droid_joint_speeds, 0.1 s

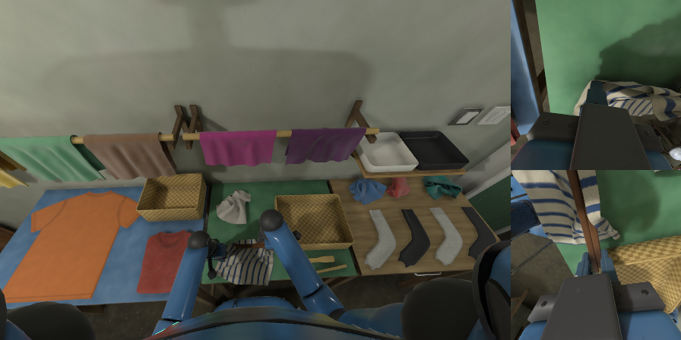R joints -28 -6 109 -3 -105 -61, 359 -82 880, 0 -7 -100, 100 -4 0, 21. L joints -9 -14 101 12 -84 8, 338 126 795, 1 -21 -98, -1 -98 21, 0. Torso joints 765. Base. Head -3 52. Camera 105 -4 1685, 62 -3 -78, -5 -100 0

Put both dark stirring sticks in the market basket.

[0.03, -0.03, 0.07, -0.04, -0.05, -0.05, 0.84, 0.00, 0.00, 0.01, 0.00, 0.00, 0.00, 0.99, 0.000, 0.000, 0.000, 0.00, 0.00, 0.00]
